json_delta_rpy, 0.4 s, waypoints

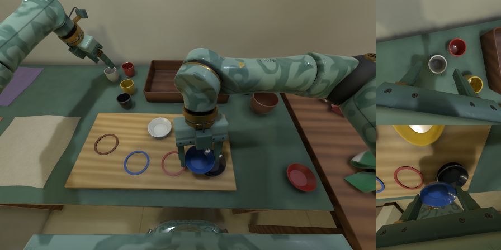R 327 -30 81, -35 -4 -93, 14 -99 -1, 77. L 728 342 96, 34 -16 -93, -43 -90 -1, 72. Base. Head 0 56. Camera 191 0 439, 56 0 -83, 0 -100 0

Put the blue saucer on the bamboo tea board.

{"right": {"position": {"x": 12.0, "y": 149.7, "z": -0.7}, "rotation": {"roll": 0.1, "pitch": -0.6, "yaw": 6.4}, "grip": 0.67}, "left": {"position": {"x": -0.1, "y": -0.2, "z": 0.1}}, "base": {"forward": 0.2, "left": 0.0, "turn_left": 0.0}}
